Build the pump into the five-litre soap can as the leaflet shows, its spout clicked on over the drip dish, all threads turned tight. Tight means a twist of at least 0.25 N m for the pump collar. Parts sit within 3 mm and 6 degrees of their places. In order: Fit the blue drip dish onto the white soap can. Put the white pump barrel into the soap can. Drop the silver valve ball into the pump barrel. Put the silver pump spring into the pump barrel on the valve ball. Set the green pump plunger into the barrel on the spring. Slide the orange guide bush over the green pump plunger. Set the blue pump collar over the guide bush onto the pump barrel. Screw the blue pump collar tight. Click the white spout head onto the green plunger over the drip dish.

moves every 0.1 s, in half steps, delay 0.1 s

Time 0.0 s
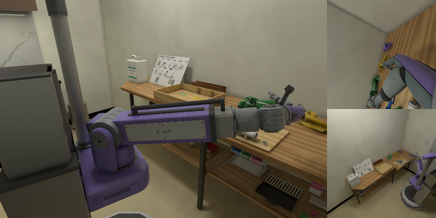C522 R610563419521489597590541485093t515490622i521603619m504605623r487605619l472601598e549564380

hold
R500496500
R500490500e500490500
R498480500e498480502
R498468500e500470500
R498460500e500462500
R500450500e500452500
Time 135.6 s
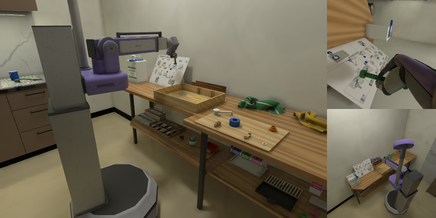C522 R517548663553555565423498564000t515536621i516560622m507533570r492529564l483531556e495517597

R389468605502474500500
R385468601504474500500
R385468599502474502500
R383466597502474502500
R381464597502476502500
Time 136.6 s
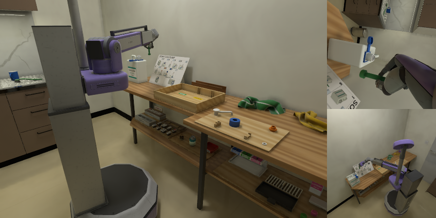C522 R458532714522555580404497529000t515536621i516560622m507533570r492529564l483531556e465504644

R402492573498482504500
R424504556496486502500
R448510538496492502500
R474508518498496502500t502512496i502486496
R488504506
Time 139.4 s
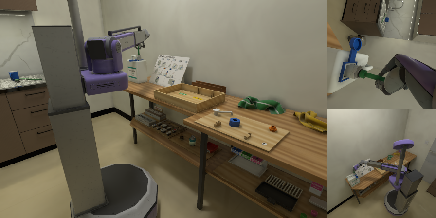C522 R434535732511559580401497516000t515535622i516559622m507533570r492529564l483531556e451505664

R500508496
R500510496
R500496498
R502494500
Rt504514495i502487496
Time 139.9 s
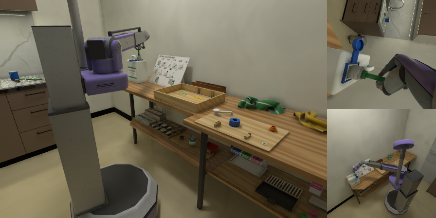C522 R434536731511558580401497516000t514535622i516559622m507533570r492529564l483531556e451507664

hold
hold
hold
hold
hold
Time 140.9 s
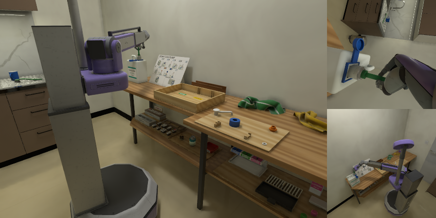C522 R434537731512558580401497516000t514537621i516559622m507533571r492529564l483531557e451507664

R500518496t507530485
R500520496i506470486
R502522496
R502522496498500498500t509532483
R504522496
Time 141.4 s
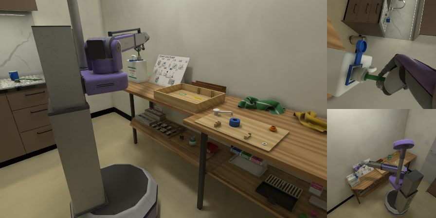C522 R434540730512559580401498516000t513536622i516558621m507533570r492529564l483531557e450509663

R502520498
R502520496
R502518496
R502520498
hold
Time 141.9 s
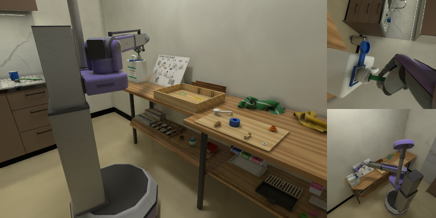C522 R434543730512559580401498516000t510536621i516558621m507533570r492529564l483531557e450512663

Rt507524489i504477490
R502510500t503508498i501492498r500500499
R502504502t503499500i500501500r501500500
R504500504i499501500r499500500
R502496502t503499500i500501500r499500500
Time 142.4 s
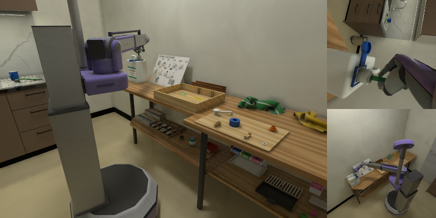C522 R434544730512559580401498516000t508535621i516559622m507533570r492529565l483531557e450512663

R502490496498500500500t501499500
R500484488t501497500i500502500r500500499
R498472478t502493500i499506501m500500504r500500503l500500503
R496458470t503491500i499509501m500501505r500501505l500500505
R496450466t503493501i499508501m500502511r500501505l500501509
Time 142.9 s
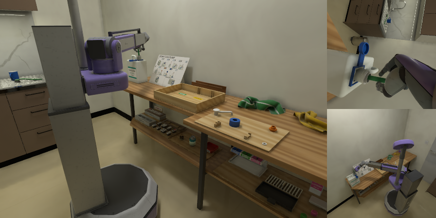C522 R434540728512560579401498516003t512530621i516564622m507533572r492529567l482530558e450510662

R496450468m500501506l500501506
R498462476t502499500m500501504r500501503
R498478486t501500500m500501503r500501503l500501502
Rr500501503l500501502
Rm500501503r499501503l500501502
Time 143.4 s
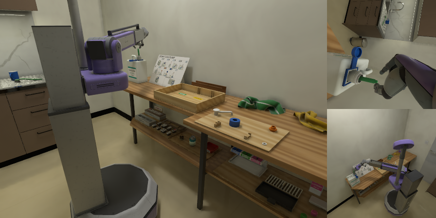C522 R433532723512560579401499516013t515525622i515571623m507535581r492530574l482532565e449502656

Rm499501503r499501503l500501502
Rm499501505l500501502
Rr500500502
Rl500500503
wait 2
R510500490t501498500i500502500
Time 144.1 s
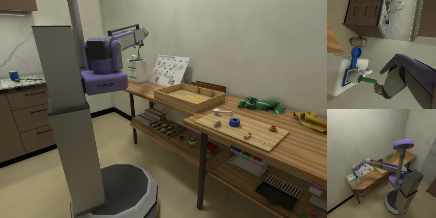C522 R433532723512560579401498516013t515525622i515571623m506536587r491531578l482533570e449502656

R524504480502504500500
R550512462502508500500t500498500
R572520446504514500500
R600528427504518500500
R615534415504522500500
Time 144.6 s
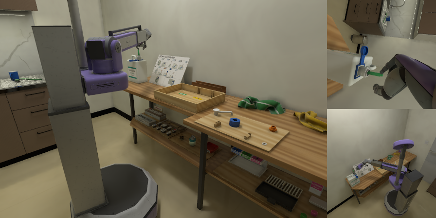C522 R444535715517558579403498522016t515523622i515572623m506536587r491531578l481533570e454504649

R625536409504524500500
R627532409504526500500
R629532405502528500500
R627532405502528500500
R625530403500528498500
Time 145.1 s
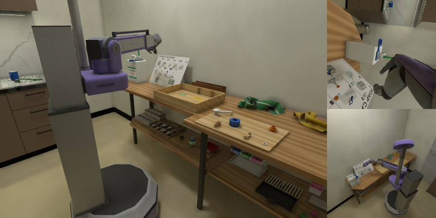C522 R475543692533556576409496542016t515523622i515572623m506536587r491531578l481533570e471513624

R625530403500528498500
R623528401500530498500
R623528399502530500500
R621526395500530500500
R619524393500530498500
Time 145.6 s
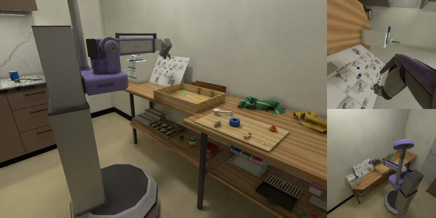C522 R506551667550555567422495562016t515523622i515572623m506536587r491531578l481533570e486520601

R615526391500530498500
R613526389500530498500
R613524385500532498500
R611524383500532500500
R605524381500530500500
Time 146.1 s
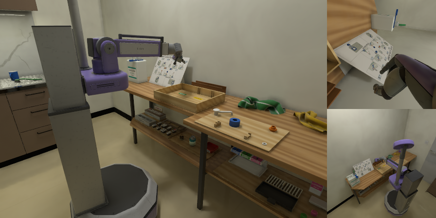C522 R535557640566554553440495580016t515523622i515572623m506536587r491531578l481533570e499526580

R605524375498532498500
R601524373498532498500
R597522373500530498500
R593522371500530500500
R593524367498530500500
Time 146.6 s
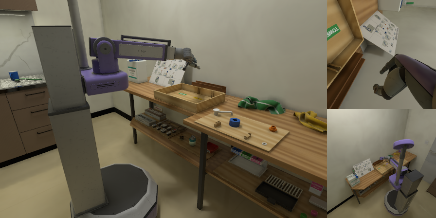C522 R560563609577553535461495592016t515523622i515572623m506536587r491531578l481533570e510531559

R589524365498530498500
R585524363498530498500
R581526360500532498500
R579526358498530498500
R575526358498530498500
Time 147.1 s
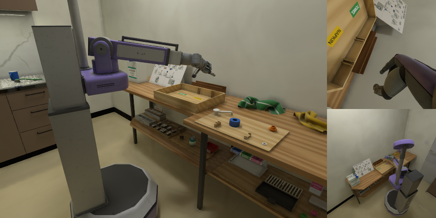C522 R581570574584553515485495599016t515523622i515572623m506536587r491531578l481533570e520536537

R571526358498528498500
R569528356498528498500
R565528356498528498500
R563528354498528498500
R561530352498528496500
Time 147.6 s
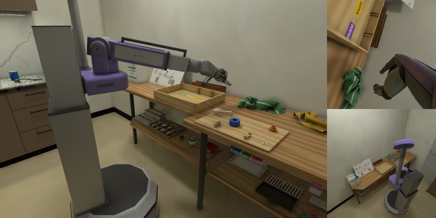C522 R598577538585552495508496600016t515523622i515572623m506536587r491531578l481533570e529542516

R557532354498528496500
R555534354498526498500
R555536354496526498500
R553540356496524498500
R551550360496524500500
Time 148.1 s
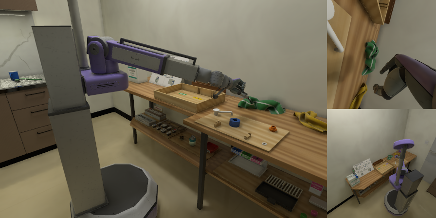C522 R611585501583550476529498596016t515523622i515572623m506536587r491531578l481533570e538550493

R551556360498522500500
R549560370498520500500
R543560384498518500500
R533550410498516502500
R524534438498512502500
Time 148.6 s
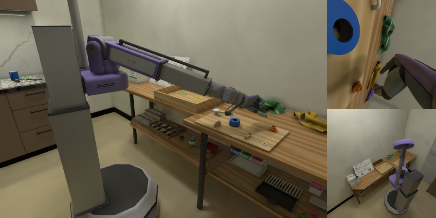C522 R622600468578549462544499590016t515523622i515572623m506536587r491531578l481533570e549563471

R512518468
R504508486498502500500
R500500496
hold
hold
hold
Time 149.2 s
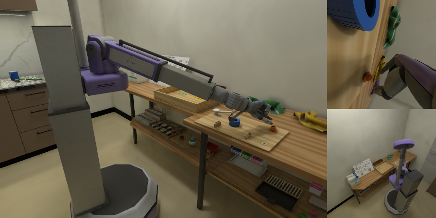C522 R625603461576550458548500588016t515523622i515572623m506536587r491531578l481533570e553567465

hold
hold
R498498504
hold
hold
R498498500
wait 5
R500504500
R502512498
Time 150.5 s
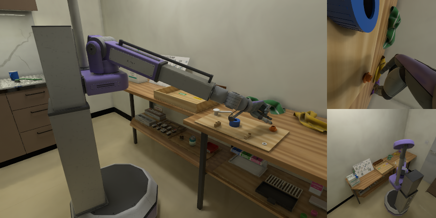C522 R624603462576550458548500588016t515523622i515572623m506536587r491531578l481533570e552567466

R508524494
R512530490
R516530490
R514524492t500502500i500498500
R508514494
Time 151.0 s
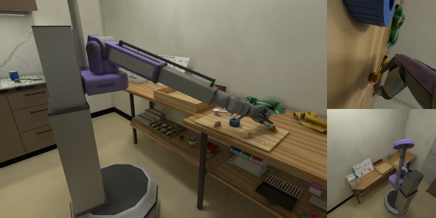C522 R627609460576550458548500588016t515523622i515572623m506536587r491531578l481533570e555572464

R504506496
hold
Rt500501500i500496500
Rt500505500i500493499
hold
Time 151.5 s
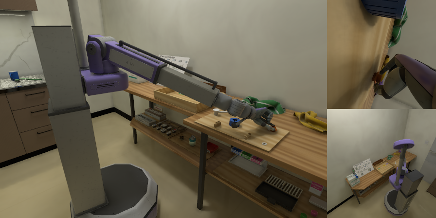C522 R628612459576550458548500588013t515525622i515569623m506536587r491531578l481533570e557575463

Rt500505500
Rt500504500
Rt500504500i500501500
Rt500504499i501500500m500500499r500500499l501500500
Rt501507497i501495499m501498496r500499496l501499497
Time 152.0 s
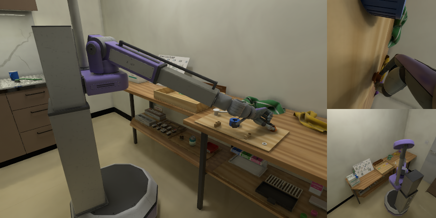C522 R628611459576550458548500588005t515530622i515565622m506536587r491531578l481533570e557574463

R498496502t501505498l502499496
R498492502t501505498i500493499m500498496r500499496
R498486500m500498496r500499496l502500496
R498470500m500498496r500499496l501499496
R498454500t501506499i501493499m500499496r500499496l501499496
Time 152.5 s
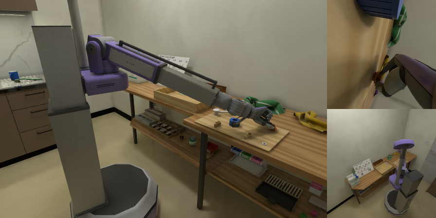C522 R628610459576550458548500588002t515532621i515564622m506534582r491530574l483531565e556573463

R498442500t501507499m500499496r500499496l501499496
R500442500t500508498i501492498m500499496r500499496
R500456500t500509498m500499496r500499496
R500474502m500500497r500500496l500501499
hold
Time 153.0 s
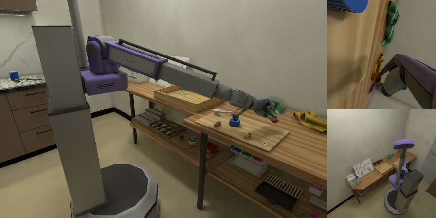C522 R628599459576550458548500588001t515531622i516563622m507532576r492528569l484530559e556563464

R498496500m500500497r500500497
hold
hold
hold
R494494512
R488488528502498500500
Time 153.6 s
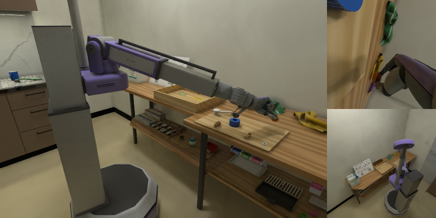C522 R628598459576550458548500588001t515532622i516564622m507532572r492528567l483531558e556562463

R478476556502494500500
R467464584500488500500
R457452614500484500500
R449446634502480500500
R447446644502478500500t502511496i501491498m500501499r500500497l501500500
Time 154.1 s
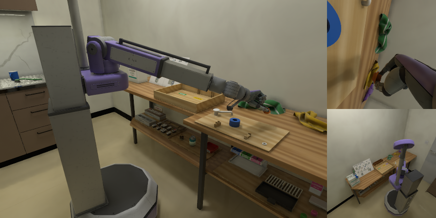C522 R622591475579550464542500591001t515532622i516564622m507532572r492528567l483531558e550556475

R443450650502478498500t502513496i501489498m500501498
R443452650502476498500t502514495i502487497
R443456648502476500500t502515495i502484496
R443458650500474500500t502516494i503482495
R439460652502474500500t502517494i503482495
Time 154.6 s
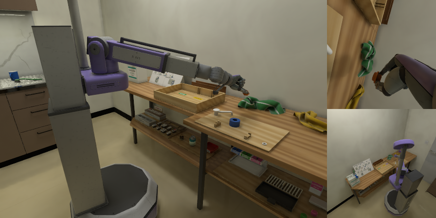C522 R609579512584550480524498597001t515533622i516564622m507533570r492528566l484531557e538546499

R437462650502474500500r500501497l499500500
R435462650502472500500l500500499
R433464648502472500500
R433464646502472500500
R427464646502470498500
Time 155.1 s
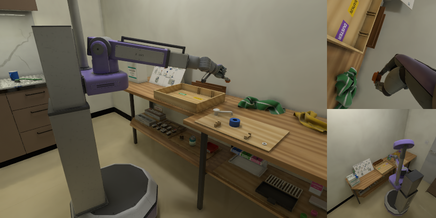C522 R594570550587550498503498600001t515532622i516563622m507533570r492529564l483531556e527538522

R425466644502470498500
R421466642502470498500
R421466642500470500500
R417466639502470498500
R413468639502470498500
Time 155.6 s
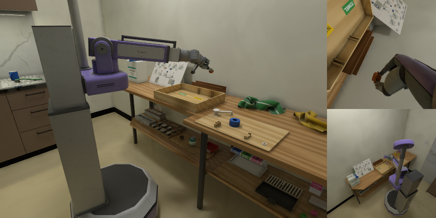C522 R576562587585549519479498598001t515532622i516563622m507533570r492529564l483531556e517531544

R409468635502470498500
R407468633502468500500
R403468631502468500500t503518493l501500501
R401468629502468498500
R397468625502468498500
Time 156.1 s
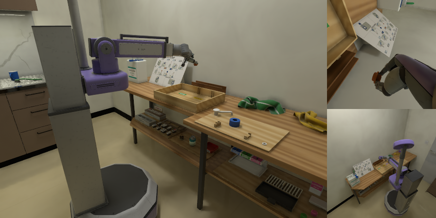C522 R553554622578548540456498590001t515533622i516563622m507533570r492529564l483531556e506525566

R393468623502468498500
R391466621502468500500
R391466617502470500500
R385466615502468500500
R383464613504468498500
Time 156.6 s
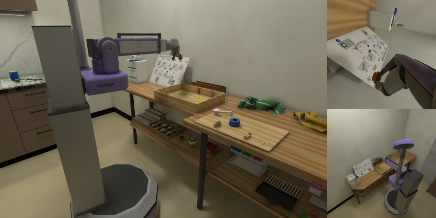C522 R527547653566547558435498576000t515533622i516563622m507533570r492529564l483531556e494520587

R381464611504468498500
R381464607502470500500
R379462605502470500500
R377460603502470500500
R375460601502470500500
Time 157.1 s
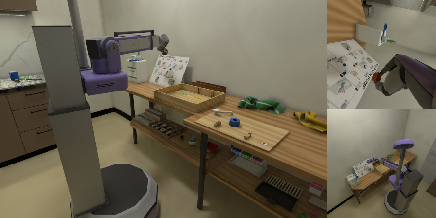C522 R497538681550546573418499557000t515533622i516563622m507533570r492529564l483531556e481513609

R375458599502472500500
R375458599502472500500
R373456599500472500500
R375460597500472500500
R375464595500474500500
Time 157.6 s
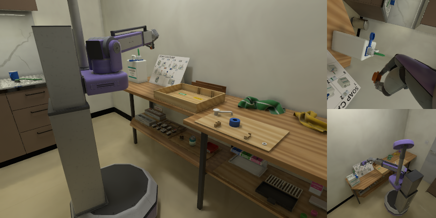C522 R465529707532546583407499536000t515533622i516563622m507533570r492529564l483531556e465505633

R383476591498476500500
R395492583496480500500
R420506564494484502500
R444512544496488502500
R470508522498492502500
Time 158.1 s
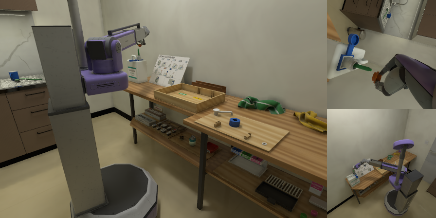C522 R437525728517549586402501519000t515533622i516563622m507533570r492529564l483531556e450500657

R488504508t502512496i502488497l500500501
Rt501508498i501493499
hold
Rr499500500l501500502
Rm500500501
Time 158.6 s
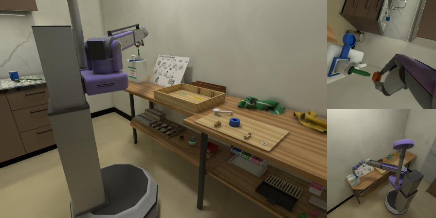C522 R433527731514550586401500516001t516532622i516564623m507533570r492529564l483531556e448501661

hold
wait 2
R502496496
hold
hold
R500498496
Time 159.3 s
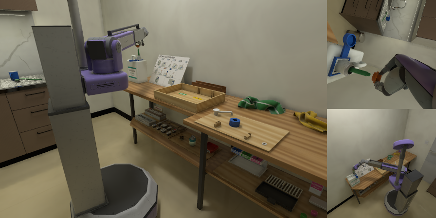C522 R433527731514550586401500516001t515532622i516563622m507533571r492529565l483531557e449501661

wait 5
R500502498t501512496i501490498
R500506498t501513495i501489497m500500499
R500512498500500498500r500500498l501500500
R500518498
R500526498
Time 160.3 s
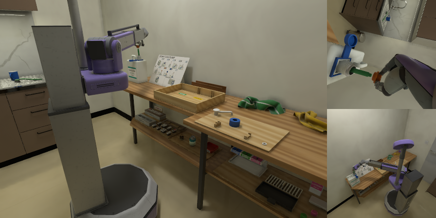C522 R433528731514550586401500516001t515533622i516564622m507533571r492529565l483531557e449502661

R502534498
R504544500
R504552500
R504552500
R504548498
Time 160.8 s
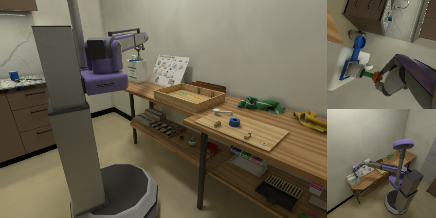C522 R434538731514550586401501516001t515533622i516564622m507533571r492529564l483531556e449511661

R504536498
R502526498
R500514498
R500508498
R500506496
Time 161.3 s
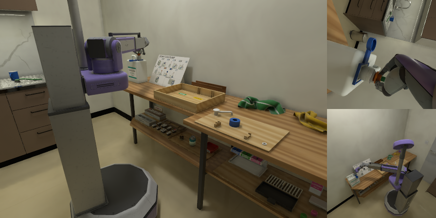C522 R434547732514549586401501516001t515533622i516564622m507533571r492529564l483531556e449518661

R500506496
R502508494
R502510494t503514495i502484496
R500512494t504517494i503481495
R500512496t505519493i503478494
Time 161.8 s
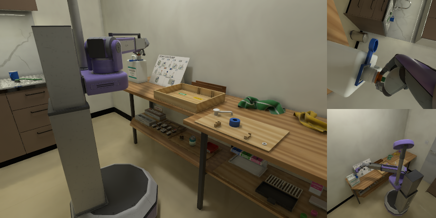C522 R435548731514549586401501516001t513533621i515564622m507533571r492529564l483531556e449520661

R502504500t505523491i504477493
R502494504498500498500t505525489i504474492
R502490504t505526488i505473491
R502494502t503520492i501479494
Rt500507498i497492498r500500499l500500501
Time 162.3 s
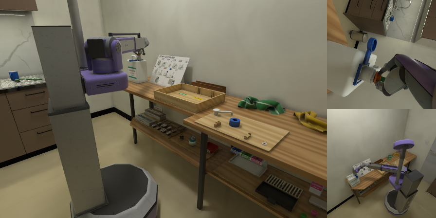C522 R434547732514550586401500516000t514533622i521563623m507533570r492529564l483531556e449518662

R502496498t501500500i499501500r500500501l500500501
Ri499502500r499500500l501500500
Rt500500499i499502500r500500499l501500500
Ri500501500r500500499
R500496498t500497499i500503500
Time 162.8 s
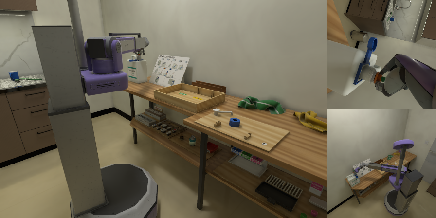C522 R435547732514550586401501516003t513531622i516566623m507533570r492529565l483531557e450518662

Rt500492500i499507500m500500504r500500503l500500503
Rt501491500i499509500m500501506r500499505l500500508
Rt501494501i499504500m500502511r499501509l500500506
Rm500502507l500501509
Rm500503505
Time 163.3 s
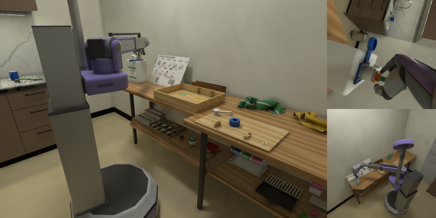C522 R435547732514550586401501516016t514523622i515574623m507534577r492528570l482530562e450518662

Rt501500500m500501503r500501503l500501505
Rm499501503r500501503l500502504
R500496496r500501502l500501502
R500492494m500501502l500501502
R498486488m500500502
